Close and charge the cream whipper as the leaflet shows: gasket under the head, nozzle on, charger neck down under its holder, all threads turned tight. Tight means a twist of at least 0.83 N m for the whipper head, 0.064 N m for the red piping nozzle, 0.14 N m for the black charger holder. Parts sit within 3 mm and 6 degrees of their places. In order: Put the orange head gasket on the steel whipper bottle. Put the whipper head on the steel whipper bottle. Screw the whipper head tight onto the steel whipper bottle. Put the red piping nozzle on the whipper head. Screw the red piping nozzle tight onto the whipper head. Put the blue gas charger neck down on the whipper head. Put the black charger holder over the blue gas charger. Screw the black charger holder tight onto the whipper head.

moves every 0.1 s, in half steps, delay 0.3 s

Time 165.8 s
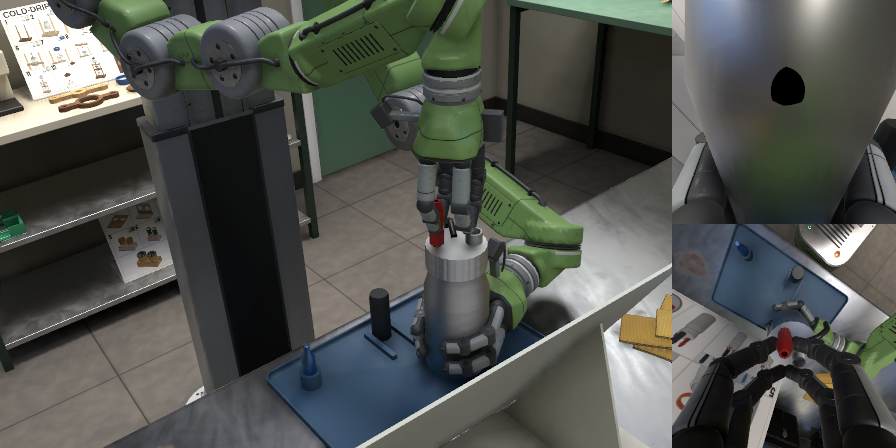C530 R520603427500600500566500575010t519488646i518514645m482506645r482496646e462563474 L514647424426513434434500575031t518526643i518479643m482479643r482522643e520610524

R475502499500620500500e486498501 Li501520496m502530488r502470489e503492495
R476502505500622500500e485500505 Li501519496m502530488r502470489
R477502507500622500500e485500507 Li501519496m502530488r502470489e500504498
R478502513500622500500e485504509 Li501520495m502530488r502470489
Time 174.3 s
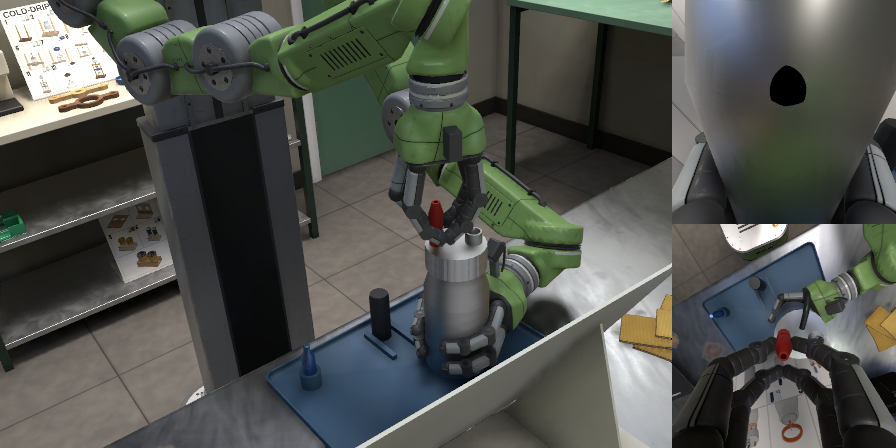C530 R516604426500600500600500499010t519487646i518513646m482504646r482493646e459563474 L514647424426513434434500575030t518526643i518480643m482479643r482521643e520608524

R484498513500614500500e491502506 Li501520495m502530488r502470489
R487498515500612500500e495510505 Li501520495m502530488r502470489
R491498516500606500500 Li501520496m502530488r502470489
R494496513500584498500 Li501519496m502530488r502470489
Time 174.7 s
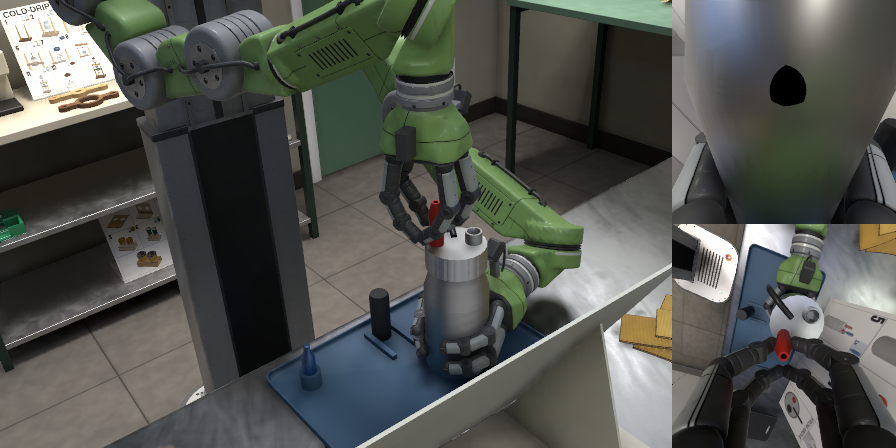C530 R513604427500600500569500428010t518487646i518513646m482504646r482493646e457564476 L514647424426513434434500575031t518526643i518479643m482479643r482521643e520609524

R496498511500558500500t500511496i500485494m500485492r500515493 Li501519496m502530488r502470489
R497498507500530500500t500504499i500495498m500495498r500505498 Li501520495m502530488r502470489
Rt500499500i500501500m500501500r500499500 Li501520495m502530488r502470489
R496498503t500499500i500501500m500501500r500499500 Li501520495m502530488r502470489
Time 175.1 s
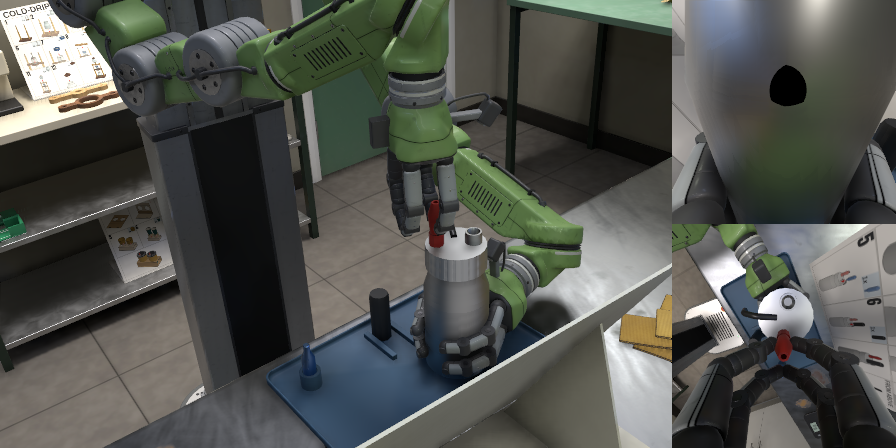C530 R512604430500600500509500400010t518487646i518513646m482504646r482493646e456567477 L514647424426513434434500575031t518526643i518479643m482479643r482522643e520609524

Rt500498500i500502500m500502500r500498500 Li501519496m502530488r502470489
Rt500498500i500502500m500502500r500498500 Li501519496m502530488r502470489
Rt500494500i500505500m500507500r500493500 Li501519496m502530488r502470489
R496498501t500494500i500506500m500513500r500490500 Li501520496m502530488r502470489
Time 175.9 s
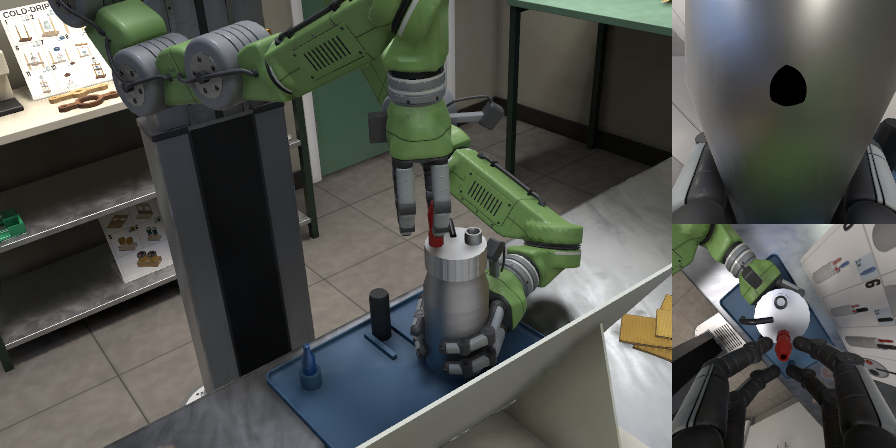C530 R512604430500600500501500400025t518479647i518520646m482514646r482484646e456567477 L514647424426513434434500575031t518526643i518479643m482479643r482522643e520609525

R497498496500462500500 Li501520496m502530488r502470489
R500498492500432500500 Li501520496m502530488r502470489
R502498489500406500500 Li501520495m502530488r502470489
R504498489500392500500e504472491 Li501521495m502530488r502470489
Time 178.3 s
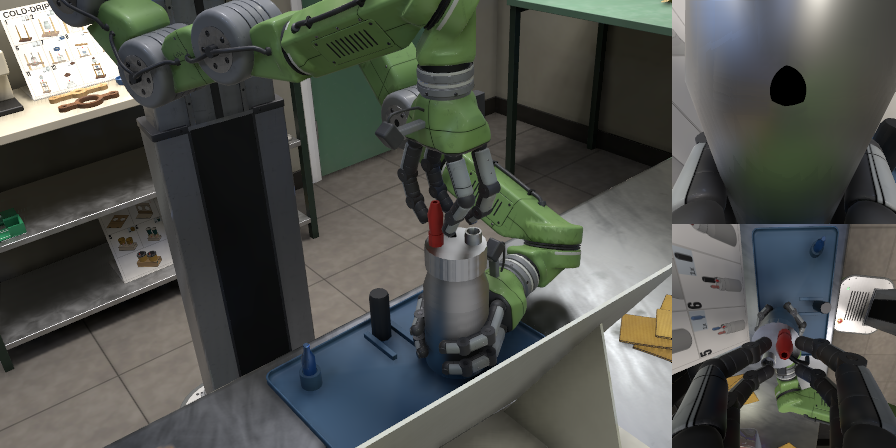C530 R519604433500600500427500568025t518479647i518520646m482520646r482480646e459560480 L514647424426513434434500575031t518526643i518479643m482479643r482522643e520609524

R488498502500442500500 Li501521495m502530488r502470489
R492498502500470500500 Li501520496m502530488r502470489
R494498501500488500500 Li501520496m502530488r502470489
R496498503 Li501520495m502530488r502470489
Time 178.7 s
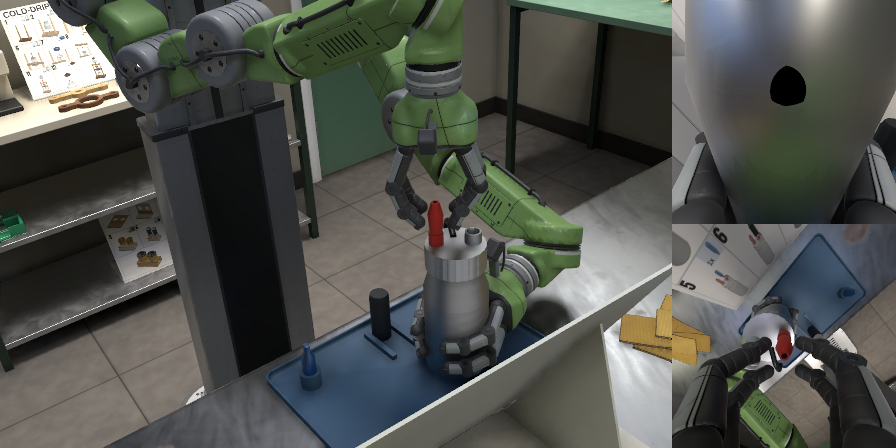C530 R517604435500600499400500508025t518479647i518520646m482520646r482480646e457561481 L514647424426513434434500575031t518526643i518479643m482479643r482522643e520609524

Li501521495m502530488r502470489
Rt500503500i500498500m500498500r500502500 Li501521495m502530488r502470489
Rt500505500i500496500m500496500r500504500 Li501520496m502530488r502470489
Rt500505500 Li501520496m502530488r502470489
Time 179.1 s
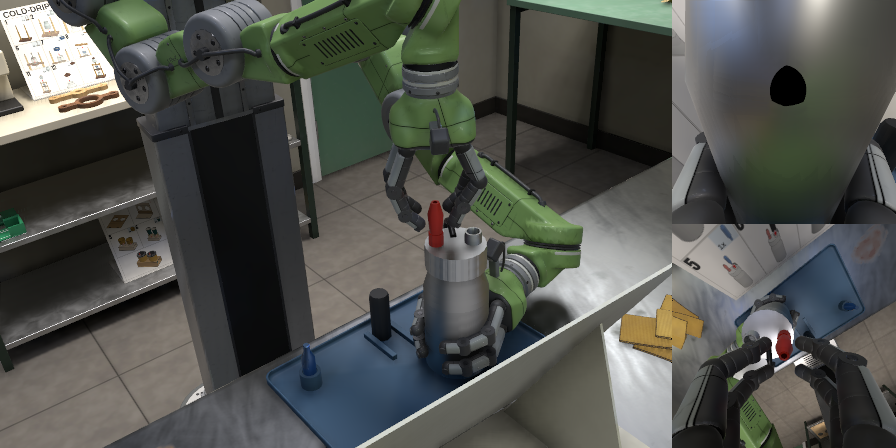C530 R516604435500600499400500499025t518479647i518520646m482520646r482480646e457561481 L514647424426513434434500575031t518526643i518479643m482479643r482522643e520609524

Rt500505500i500496500m500496500r500504500 Li501520495m502530488r502470489
Rt500505500i500496500m500496500r500504500 Li501521495m502530488r502470489
Rt500505500i500496500m500496500 Li501521495m502530488r502470489
Rt500500499i500501500m500496500r500504500 Li501520496m502530488r502470489
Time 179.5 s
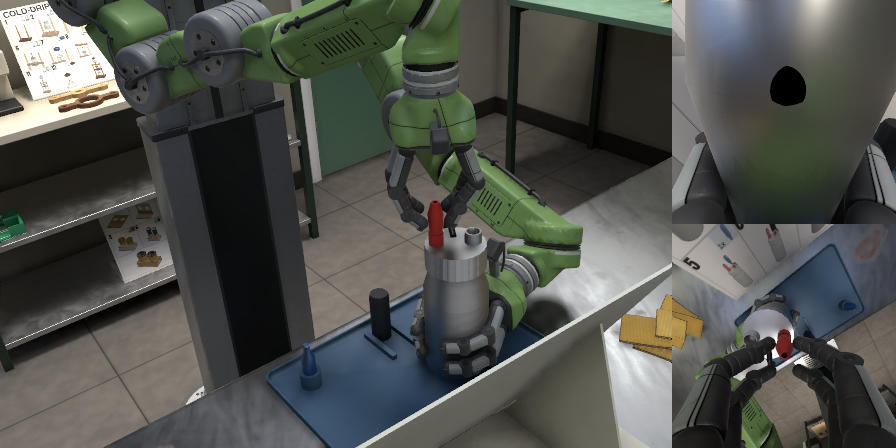C530 R516604435500600500400500499016t518485647i518517646m482517646r482484646e457561481 L514647424426513434434500575031t518526643i518479644m482479643r482522643e520609524

Rt500499500m500496501r500504501 Li501520496m502530488r502470489
Rm500496501 Li501520495m502530488r502470489
Rm500495500r500504500 Li501521495m502530488r502470489
Rm500494500r500506500 Li502521495m502530488r502470489
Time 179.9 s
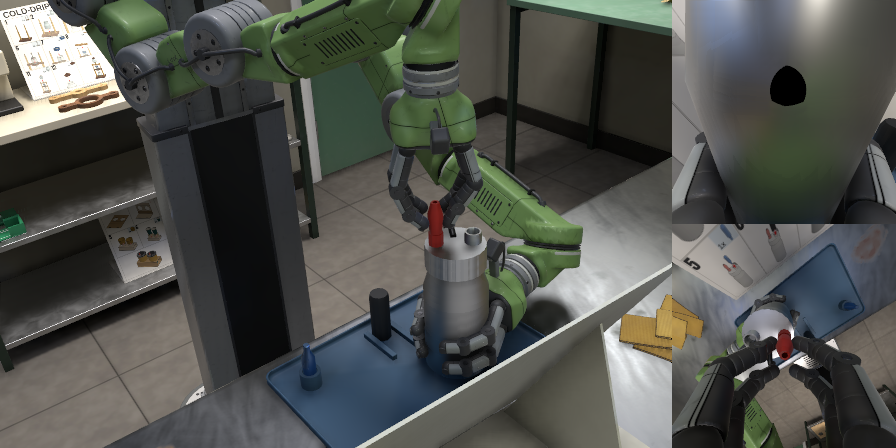C530 R516604435500600499400500499015t518486647i518517647m482512646r482488646e457561481 L514647424426513434434500575031t518526643i518479644m482479643r482522643e520609524

Rm500494499 Li502520496m502530488r502470489
Rt500504498i500497499m500496498r500503498 Li502520496m502530488r502470489
Rt500510496i500488496m500489494r500511494 Li502520495m502530488r502470489
Rt500515494i500480492m500482490r500518490 Li502521495m502530488r502470489
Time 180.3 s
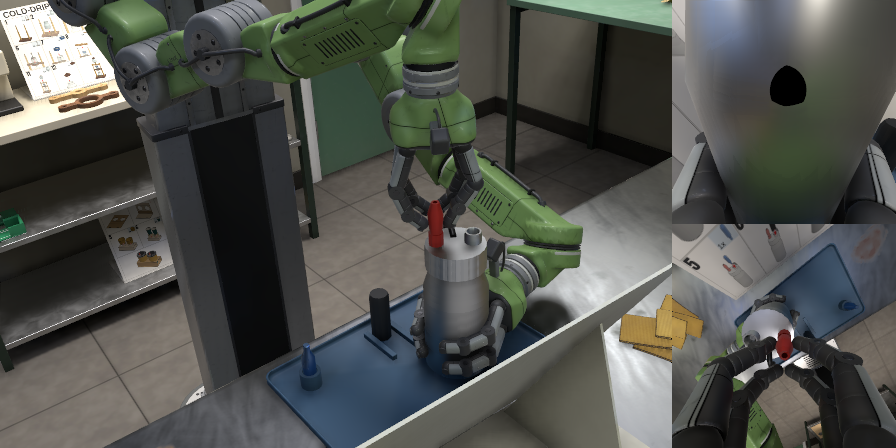C530 R516604435500600500400500499016t518485647i518517646m482507647r482493647e457561481 L514647424426513434434500575031t518526643i518479643m482479643r482522643e520609524

Rt500516493i500479491m500480489r500520489 Li502521495m502530488r502470489
R496498501500504500500 Li502520496m502530488r502470489
R498498502500518500500 Li502520496m502530488r502470489
R502498502500538500500 Li502520495m502530488r502470489
R508498498500568500500 Li502521495m502530488r502470489
R509498496500596500500 Li502521495m502530488r502470489
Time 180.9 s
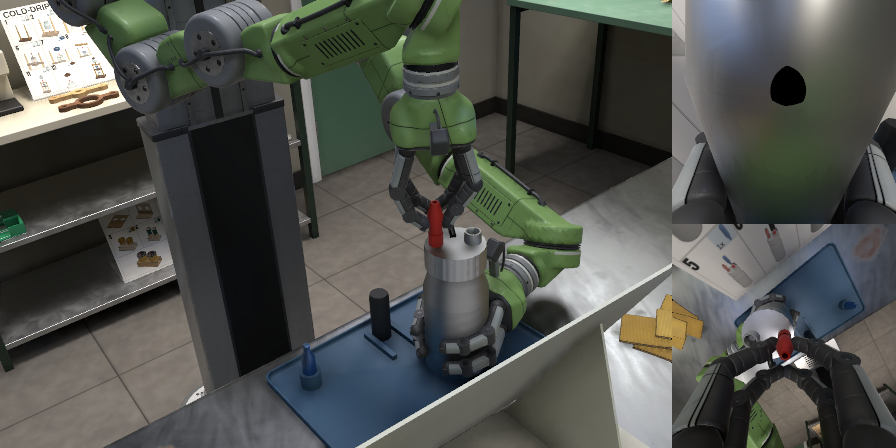C530 R517604435500600500400500504010t518488646i518514646m482505645r482494645e457561481 L514647424426514434434500575031t518526643i518479644m482479643r482522643e520609524

R511498494500610500500e516508487 Li502520496m502530488r502470489
R509498492500612498500e514500487 Li502520496m502530488r502470489
R506498491500612498500e512496487 Li502520495m502530488r502470489
R504498487500612500500e511498486 Li502521495m502530488r502470489
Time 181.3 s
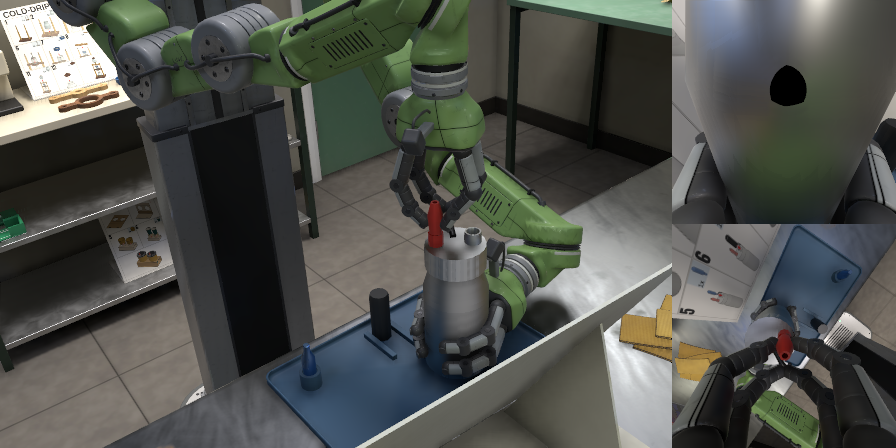C530 R519604434499600500420499560010t518488646i518514646m482505645r482494645e460563479 L514647424426514434434500575031t518526643i518479643m482479643r482522643e520609525

R501498485500614500500e511502484 Li502521495m502530488r502470489e505494493
R499498486500614500500e507504486 Li502520496m502530488r502470489
R495498487498612498500e504502487 Li502520496m502530488r502470489
R491498487498612498500e500502490 Li502520495m502530488r502470489
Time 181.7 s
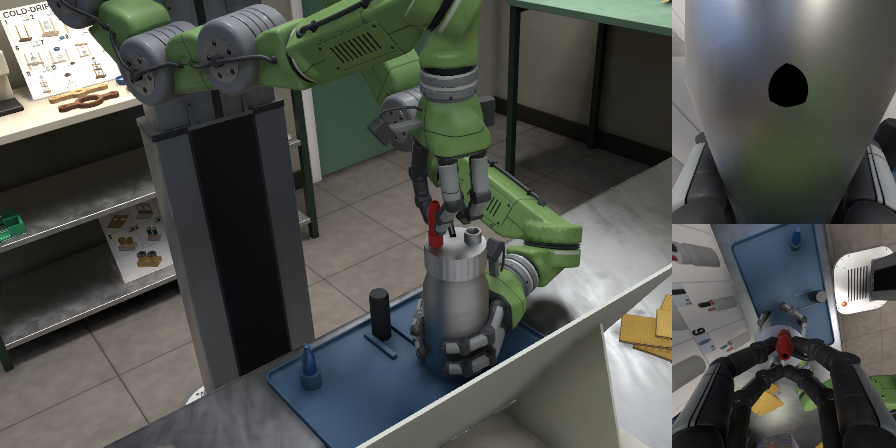C530 R521604431499600501487499599010t518488646i518514646m482505645r482494645e462562476 L514647424426513434434500575031t518526643i518479643m482479643r482522643e520610525

R488498490500614500500e498504490 Li502521495m502530488r502470489e504490491
R486498491500614500500e498504490 Li502521495m502530488r502470489
R484498493500612500500e495500493 Li502520496m502530488r502470489
R481498496500614500500e491498496 Li502520496m502530488r502470489
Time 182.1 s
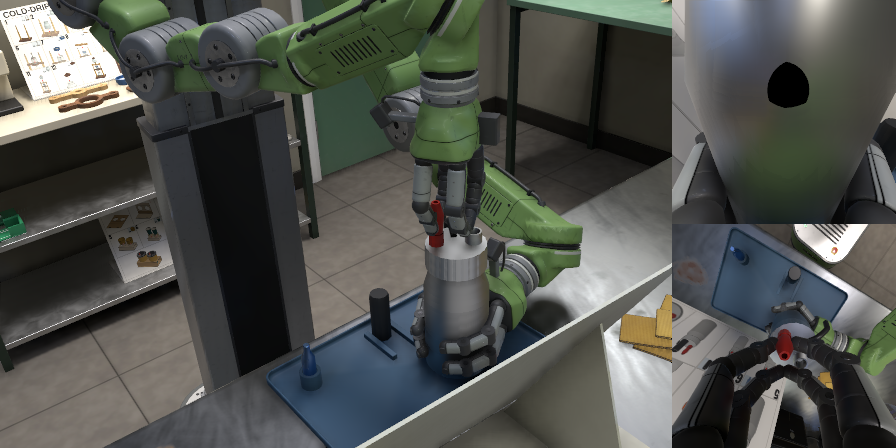C530 R520604427500600500562500578010t518488646i518514646m482505645r482494645e462563474 L514647424426513434434500575031t518526643i518479643m482479643r482522643e520610525

R480498500500614498500e488496500 Li502520495m502530488r502470489e503492493
R480498502500614498500e488498502 Li502521495m502530488r502470489
R481498506500612500500e488498502 Li502521495m502530488r502470489e501498496
R481498508500612500500e489496504 Li502520496m502530488r502470489e501500496
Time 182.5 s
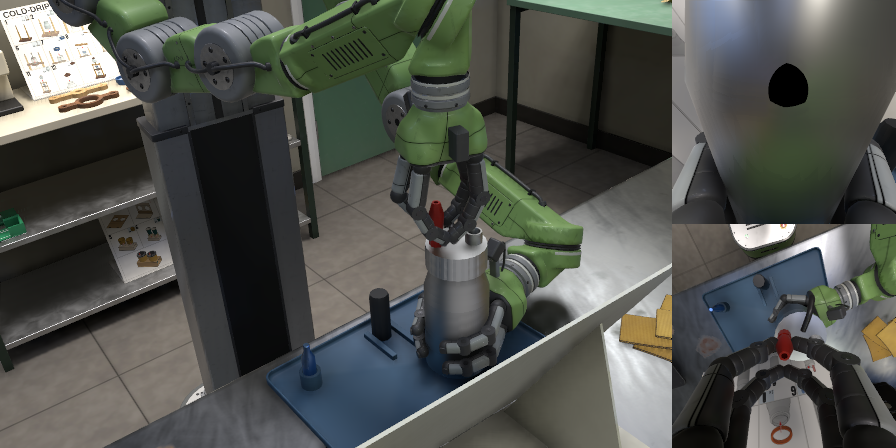C530 R517604426500600500600500509010t518488646i518514646m482505645r482494645e460563474 L514647424426513434434500575031t518526643i518479643m482479643r482522643e520608524

R484498511500614500500e489498506 Li502520496m502530488r502470489
R484498513500614500500e491502508 Li502520495m502530488r502470489
R489498514500612500500e495510507 Li502521495m502530488r502470489
R491498516500606500500e497518505 Li502521495m502530488r502470489
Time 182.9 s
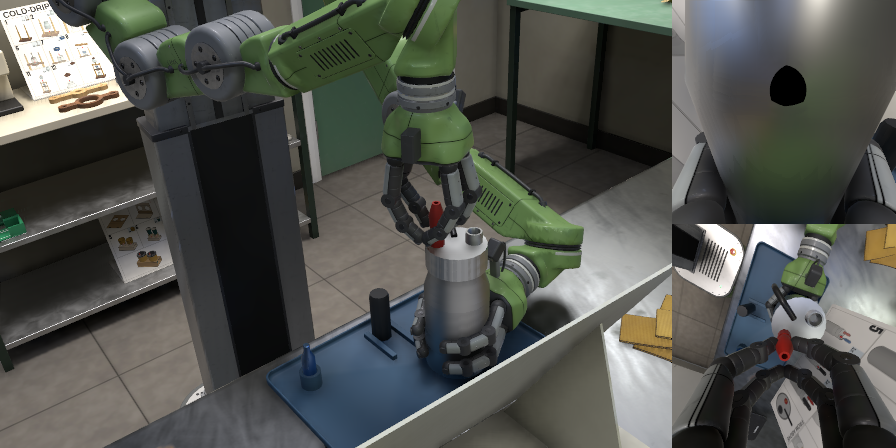C530 R513604427500600500576500435010t518488646i518514646m482505645r482494645e457563476 L514647424426513434434500575031t518526643i518479644m482479643r482522643e520609524

R493498514500584500500e500516502 Li502520496m502530488r502470489
R494498511500558500500t500511495i500485494m500485493r500515493e502510502 Li502520496m502530488r502470489
R495498507500530500500t500504499i500495499m500495498r500505498 Li502520495m502530488r502470489
R496498503t500499500i500501500m500501500r500499500 Li502521495m502530488r502470489
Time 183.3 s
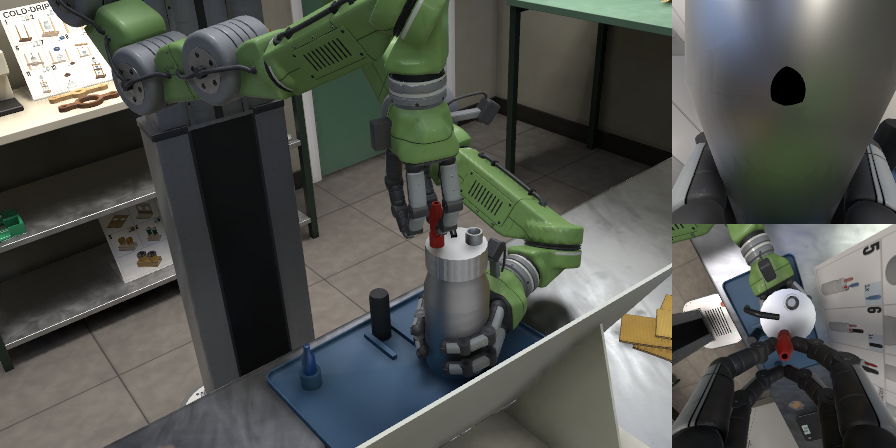C530 R512604430500600500514500401010t518488646i518514646m482505645r482494645e456566477 L514647424426513434434500575031t518526643i518479643m482479643r482521643e520609524

R496498501500502500500t500499500i500501500m500501500r500499500 Li502521495m502530488r502470489
Rt500498500i500502500m500502500r500498500 Li502520496m502530488r502470489
Rt500498500i500502500m500502500r500498500 Li502520496m502530488r502470489
Rt500495500i500505500m500507500r500493500 Li502520495m502530488r502470489
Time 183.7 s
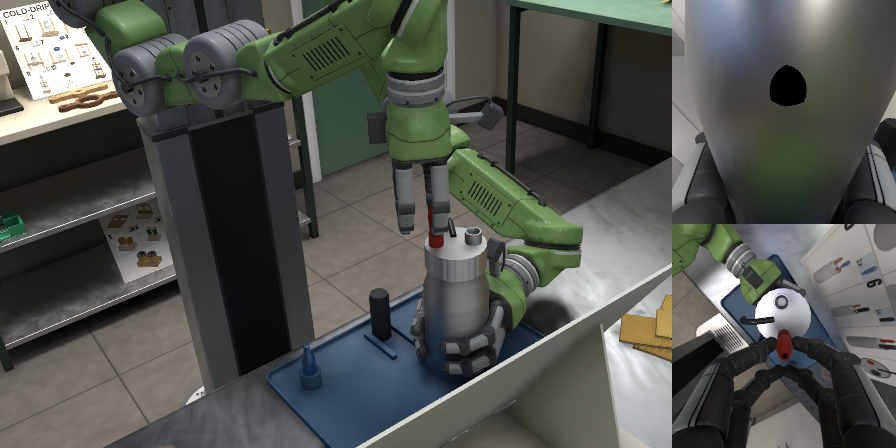C530 R512604430500600500501500400014t518486647i518516646m482507646r482492646e456567477 L514647424426513434434500575031t518526643i518479643m482479643r482522643e520610525

Rt500493499i500506500m500512500r500489500 Li502521495m502530488r502470489
Rt500496499i500504500 Li502521495m502530488r502470489
Rt500499500i500501500m500508500 Li502520496m502530488r502470489
R496498503500498500500i500499500r500497500 Li502520496m502530488r502470489
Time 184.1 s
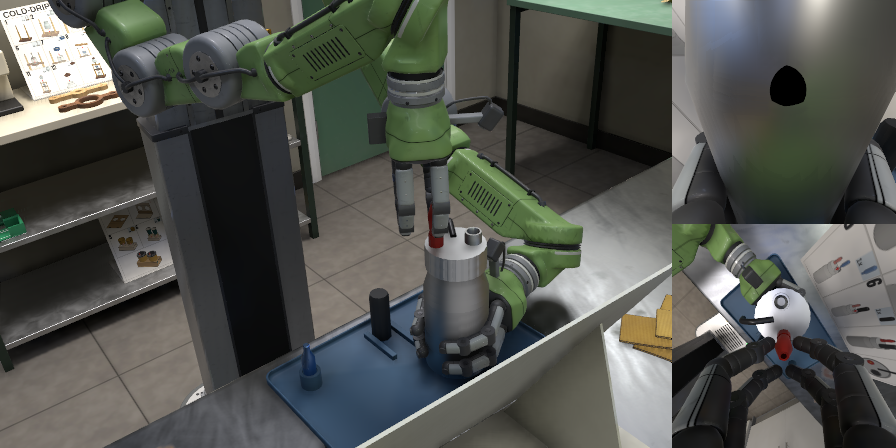C530 R512604430500600500501500400023t518481647i518520646m482512646r482487646e456567477 L514647424426513434434500575031t518526643i518479643m482479643r482522643e520610525

R498498498500482500500 Li502520495m502530488r502470489
R499498496500462500500 Li502521495m502530488r502470489
R500500492500432500500 Li502521495m502530488r502470489
R502498489500406500500 Li502520496m502530488r502470489
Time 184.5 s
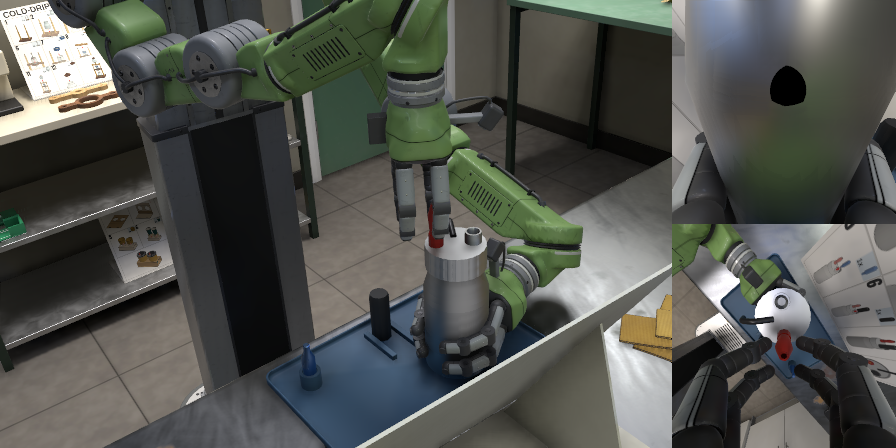C530 R512604430500600500505500400025t518480647i518521646m482520646r482480646e456566477 L514647424426513434434500575031t518526643i518479643m482479643r482522643e520610525

R504498487500390500500 Li502520496m502530488r502470489
R506498489500388498500e504470491 Li502520495m502530488r502470489
R509498492500390498500e507476493 Li502521495m502530488r502470489
R511496494500390498500e511484492 Li502521495m502530488r502470489
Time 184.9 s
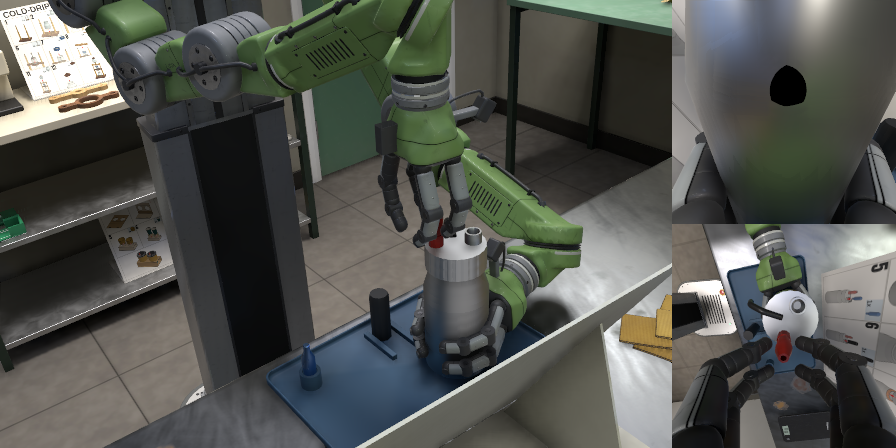C530 R513604428499600500561501421025t518480647i518521646m482520646r482480646e457563476 L514647424426513434434500575031t518526643i518479644m482479643r482522643e520610525

R512500498500390500500e515492491 Li502520496m502530488r502470489
R512498500500392500500e515492493 Li502520496m502530488r502470489
R513498504500394500500e513494495 Li502520495m502530488r502470489
R512498508500394500500e512496498 Li502521495m502530488r502470489
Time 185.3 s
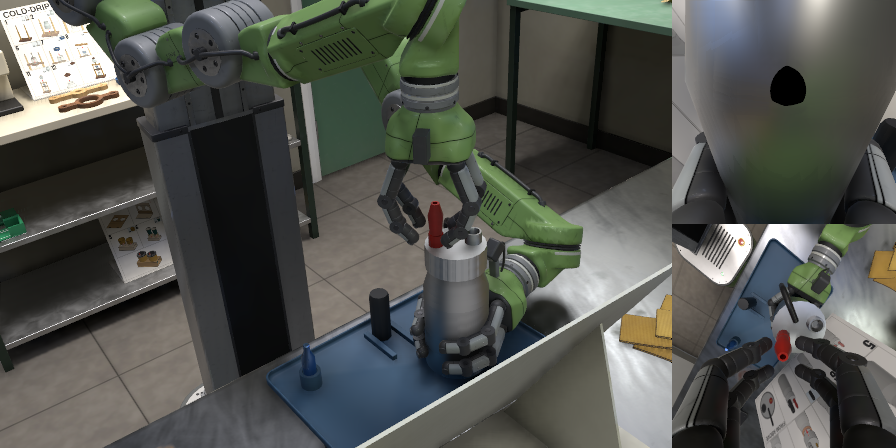C530 R516604426500600500599500487025t518480647i518521646m482520646r482480646e458559475 L514647424426513434434500575031t518526643i518479643m482479643r482522643e520609524

R510498510500392500500e510498500 Li502521495m502530488r502470489
R509498513500392500500e509498502 Li502520496m502530488r502470489
R507498515500394500500e507500503 Li502520496m502530488r502470489
R505500515500392500500e505502505 Li502520495m502530488r502470489
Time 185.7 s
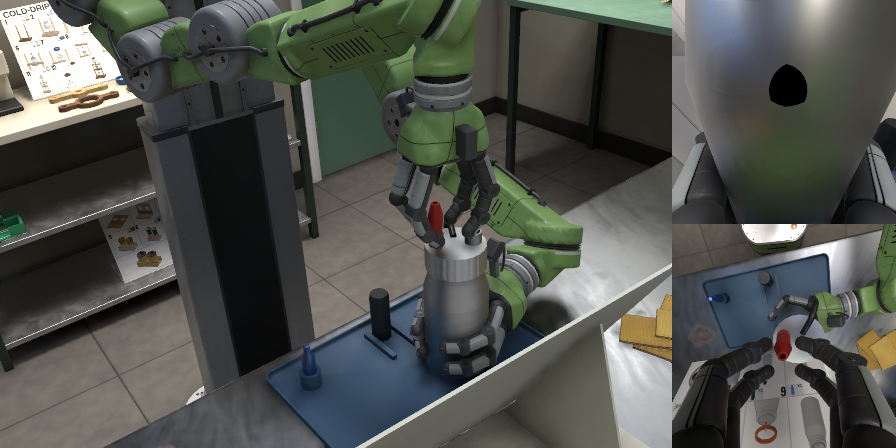C530 R519604427499600500581500559025t518480647i518521646m482520646r482480646e460558475 L514647424426513434434500575031t518526643i518479643m482479643r482522643e520609524

R501500516500392500500e501504506 Li502521495m502530488r502470489
R498498519500392500500e499504506 Li502521495m502530488r502470489
R496498519502390500500e497504507 Li502520496m502530488r502470489
R493498518502390500500e495504507 Li502520496m502530488r502470489
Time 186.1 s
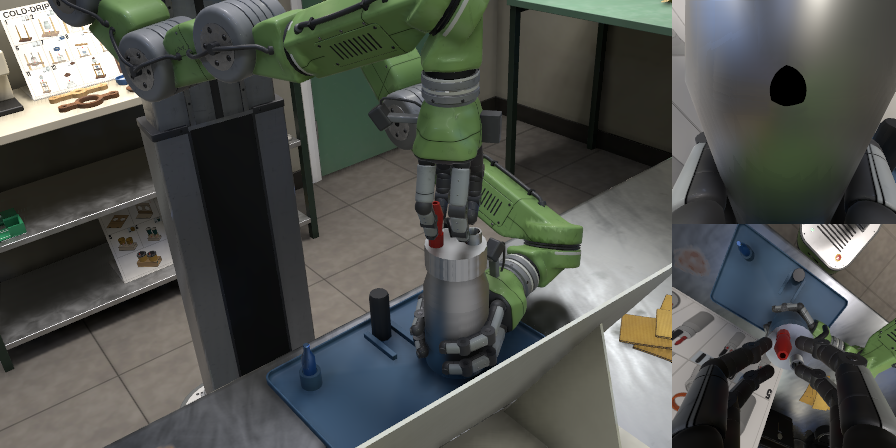C530 R521604430500600500517500599025t518480647i518521646m482520646r482480646e461558476 L514647424426513434434500575031t518526643i518479643m482479643r482522643e520609524

R489498514500390500500e493506507 Li502520495m502530488r502470489
R487498515500396500500e493510507 Li502521495m502530488r502470489
R488500511500418500500 Li502521495m502530488r502470489
R491500506500444500500 Li502520496m502530488r502470489
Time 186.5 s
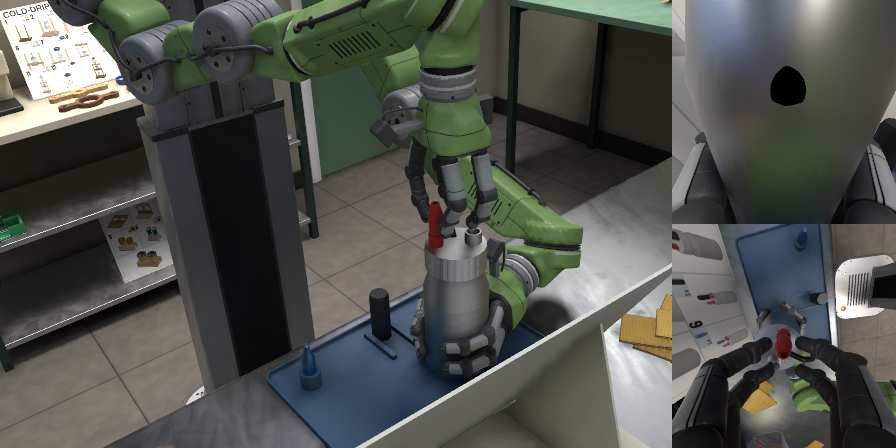C530 R520604433500600500443500582025t518480647i518521646m482520646r482480646e460559479 L514647424426513434434500575031t518526643i518479644m482479643r482522643e520608524

R493498504500470500500 Li502520496m502530488r502470489
Li502520495m502530488r502470489
Li502521495m502530488r502470489
Li502521495m502530488r502470489
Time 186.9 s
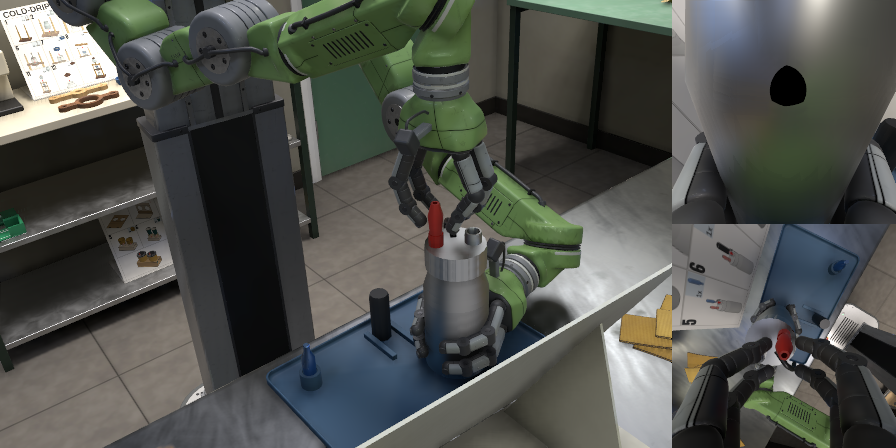C530 R519604434500600500413500550025t518480647i518521646m482520646r482480646e459560480 L514647424426513434434500575031t518526643i518479644m482479643r482522643e520609524

Rt500503500i500498500m500499500r500502500 Li502520496m502530488r502470489
Rt500505500i500496500m500496500r500504500 Li502520496m502530488r502470489
Rt500505500i500496500 Li502520495m502530488r502470489
Rt500505500i500496500r500504500 Li502521495m502530488r502470489
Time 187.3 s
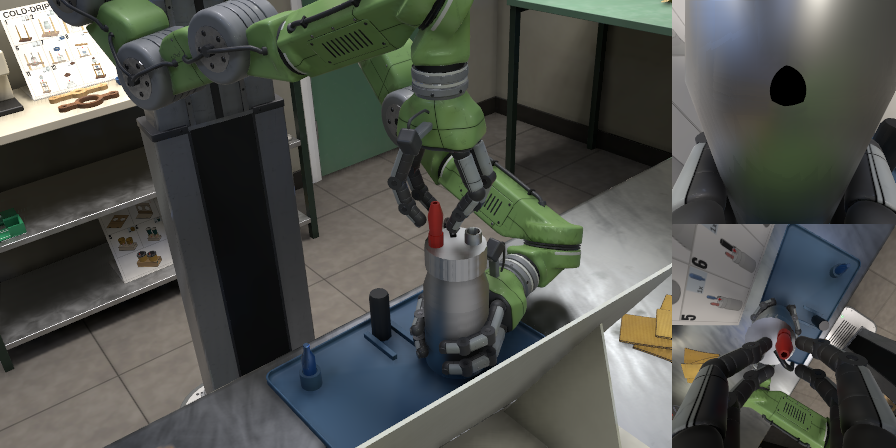C530 R519604434500600500413500549024t518480647i518520646m482520646r482480646e459560480 L514647424426513434434500575031t518526643i518479643m482479643r482522643e520609524

Rt500505500i500496500m500496500r500504500 Li502521495m502530488r502470489
Rt500503500i500496500 Li502520496m502530488r502470489
Rt500499500i500501500m500496501r500504501 Li502520496m502530488r502470489
Ri500501500m500496501r500504501 Li502520495m502530488r502470489
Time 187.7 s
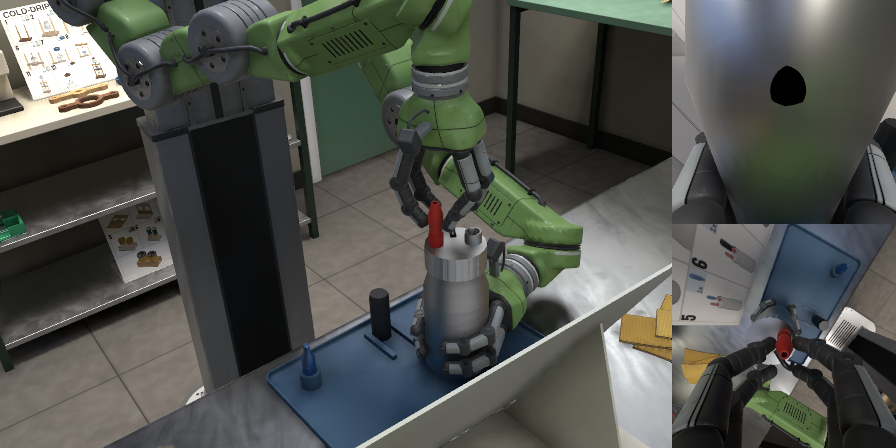C530 R519604434500600500413500550014t518486647i518516647m482516646r482485646e459560480 L514647424426513434434500575031t518526643i518479643m482479643r482522643e520609524

Rt500500499m500496500r500504500 Li502521495m502530488r502470489
Rm500494500r500506500 Li502521495m502530488r502470489
Rm500494500r500506500 Li502520496m502530488r502470489
Rm500495500r500505500 Li502520496m502530488r502470489
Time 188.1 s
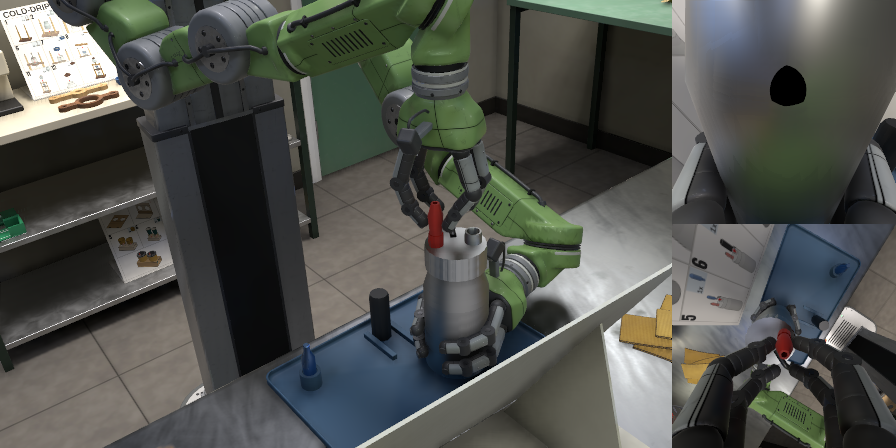C530 R519604434500600500413500550016t518485647i518517647m482512647r482489647e459560480 L514647424426513434434500575031t518526643i518479643m482479643r482522643e520609524

Rt500504499i500494498m500495497r500505497 Li502520495m502530488r502470489
Rt500512495i500482493m500483491r500517491 Li502521495m502530488r502470489
Rt500520490i500471485m500473483r500527482 Li502521495m502530488r502470489
Rt500522489i500469483m500471481r500529481 Li502520496m502530488r502470489
R496498503500502500500r500529481 Li502520496m502530488r502470489
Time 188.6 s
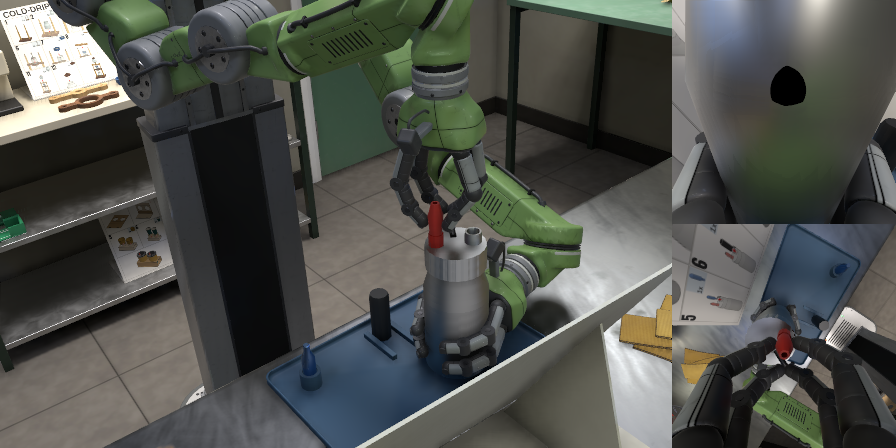C530 R519604434500600500413500550014t518486646i518516646m482507646r482494646e459560480 L514647424426513434434500575031t518526643i518479643m482479643r482522643e520609524

R498498500500516500500 Li502520495m502530488r502470489
R502498498500538500500 Li502521495m502530488r502470489
R503498495500568500500 Li502521495m502530488r502470489
R504498491500592500500 Li502520496m502530488r502470489
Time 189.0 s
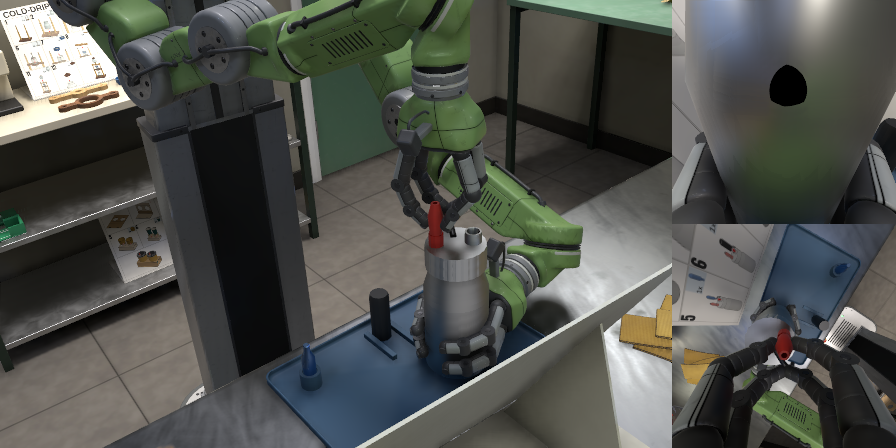C530 R519604434500600500414500551010t518488646i518514646m482505645r482496645e459560480 L514647424426513434434500575031t518526643i518479644m482479643r482522643e520609524

R504498489498606500500 Li502520496m502530488r502470489
R504498487498610500500 Li502520495m502530488r502470489
R499498486500610498500e511506486 Li502521495m502530488r502470489
R495498487500610498500e507504484 Li502521495m502530488r502470489
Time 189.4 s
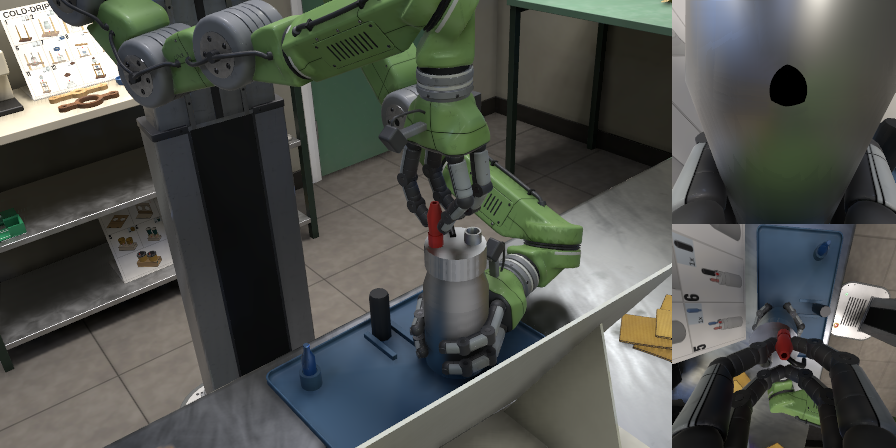C530 R520604433500600501450499587010t518488646i518513646m482505645r482496645e461562478 L514647424426514434434500575031t518526643i518479643m482479643r482522643e520609524

R491498487500610500500e504500487 Li502520496m502530488r502470489
R489498488500610500500e502498487 Li502520496m502530488r502470489
R488498490500610500500e498498490 Li502520495m502530488r502470489
R486498491500610498500e495500493 Li502521495m502530488r502470489
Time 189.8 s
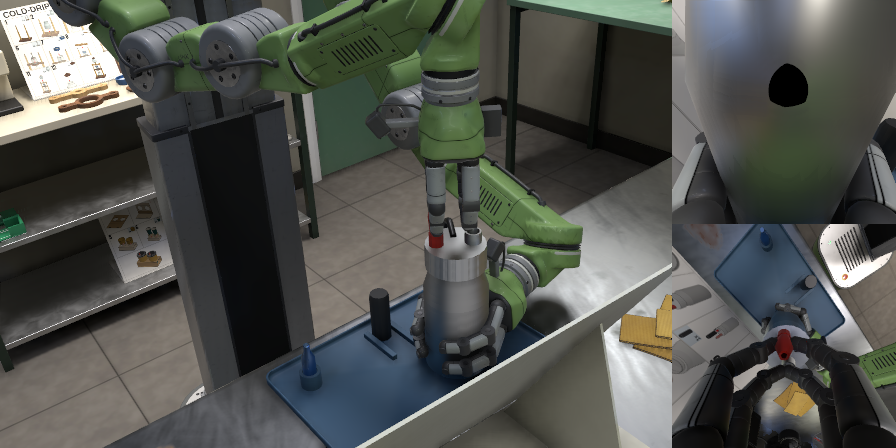C530 R521604429500600500526500597010t518488646i518513646m482505645r482496645e462564475 L514647424426514434434500575031t518526643i518479643m482479643r482522643e520610525

R483498495500610498500e495500495 Li502521495m502530488r502470489
R481498498500610500500e493498497 Li502520496m502530488r502470489
R482498500500610500500e492498500 Li502520496m502530488r502470489
R480498504500610500500e488496502 Li502520495m502530488r502470489e505492493
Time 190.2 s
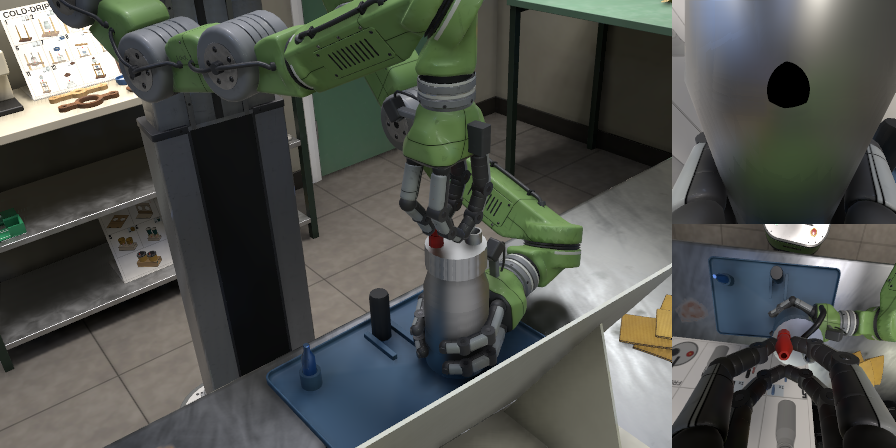C530 R519604426500600500586500550010t518488646i518513646m482505645r482496645e461564474 L514647424426513434433500575031t518526643i518479643m482479643r482522643e520609525

R481498508500608500500e489498504 Li502521495m502530488r502470489
R483498507500602500500e491498504 Li502521495m502530488r502470489e502504498
R485498509500586500500e493500504 Li502520496m502530488r502470489
R489498508500570500500e495498503 Li502520496m502530488r502470489
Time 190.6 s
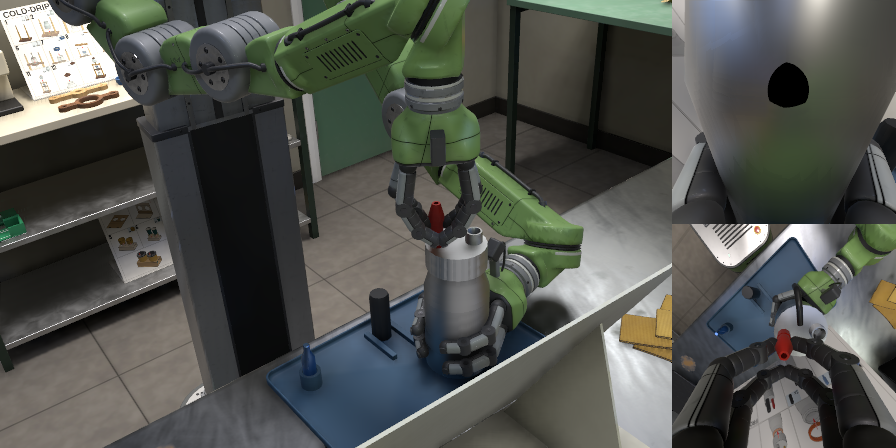C530 R515604426500600500597500475010t518488646i518513646m482505645r482496645e458564475 L514647424426513434434500575031t518526643i518479643m482479643r482522643e520608524

R491496508500558500500e496500503 Li502520495m502530488r502470489
R492498510500554500500e498506502 Li502521495m502530488r502470489
R494498509500552500500e500512500 Li502521495m502530488r502470489
R493496507500548500500e502510500 Li502520496m502530488r502470489
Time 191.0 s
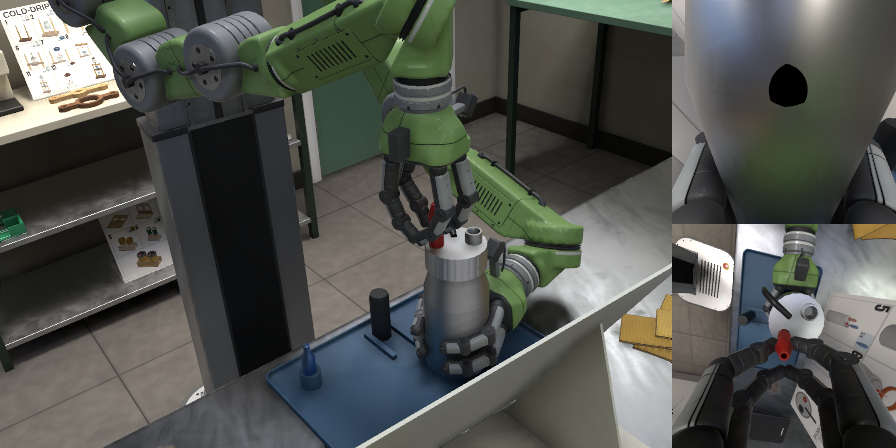C530 R513604427500600500567500426010t517488646i518513646m482505645r482496645e457564476 L514647424426513434434500575031t518526643i518479644m482479643r482522643e520608524

R495498507500538500500i499471485e502506500 Li502520496m502530488r502470489
R495498505500526500500 Li502520495m502530488r502470489
R497498505500514500500 Li502521495m502530488r502470489
R496498503 Li502521495m502530488r502470489
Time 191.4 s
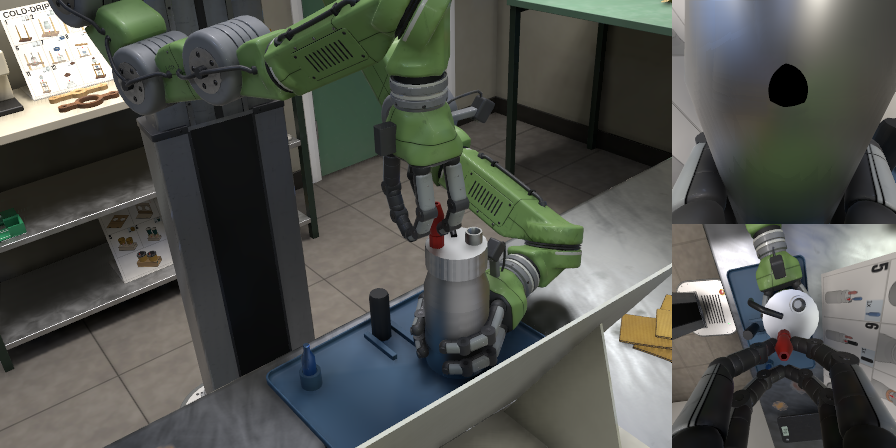C530 R512604429500600500538501407010t517488646i518513646m482505645r482496645e456566477 L514647424426513434434500575031t518526643i518479643m482479643r482522643e520609524

Rt502521489i499471485 Li502520496m502530488r502470489
Ri499471485 Li502520496m502530488r502470489
Rt501516492i499477489m500478487r500522487 Li502520495m502530488r502470489
Rt500506498i500492498m500492497r500508497 Li502521495m502530488r502470489
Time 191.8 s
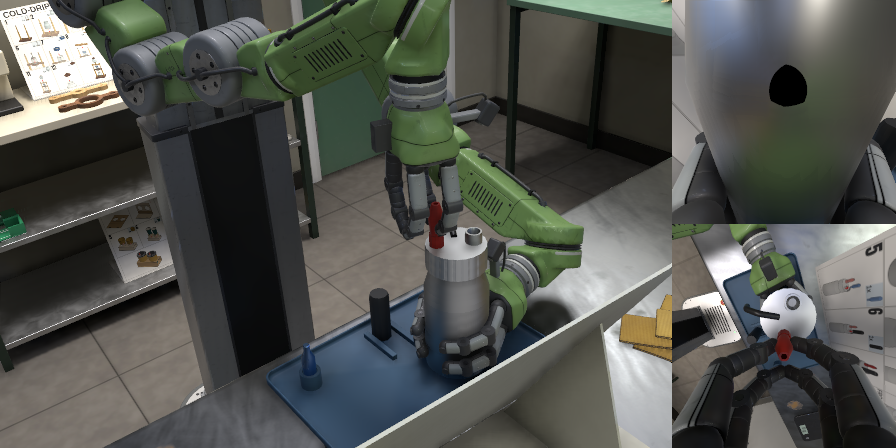C530 R512604429499600500530501405010t517488646i518513646m482505645r482496645e456566477 L514647424426513435434500575031t518526643i518479643m482479643r482522643e520609524

Rt500499500i500501500m500501500r500499500 Li502521495m502530488r502470489
Rt500499500i500501500m500501500r500499500 Li502520496m502530488r502470489
Rt500498499i500502499m500501499r500499499 Li502520496m502530488r502470489
R496498501i500502499m500502499r500498499 Li502520495m502530488r502470489
Rt500495500i500506500m500507500r500493500 Li502521495m502530488r502470489
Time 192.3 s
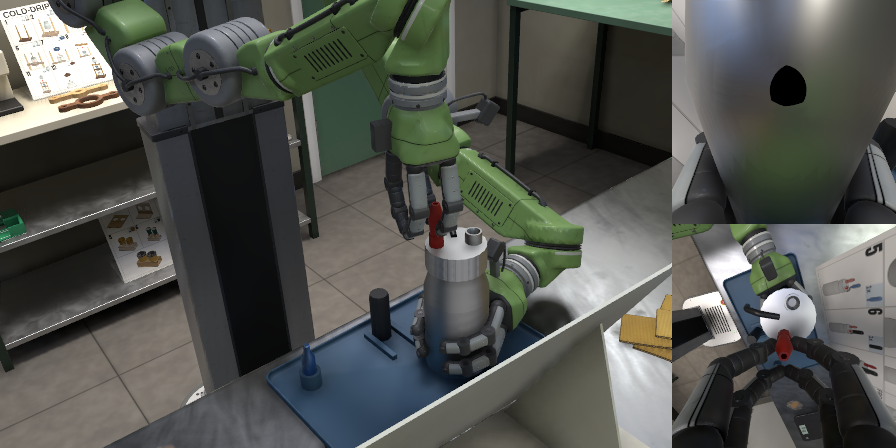C530 R512604429500600500530501405013t517486646i518515646m482507646r482494646e456566477 L514647424426513434434500575031t518526643i518479643m482479643r482521643e520609524

Rt501493501i500507501m500511501r500488501 Li502521495m502530488r502470489
Ri500504501m500510501r500489501 Li502520496m502530488r502470489
Rt501498501i500500501m500507501r500492501 Li502520496m502530488r502470489
Rt501501500i500499500 Li502520495m502530488r502470489
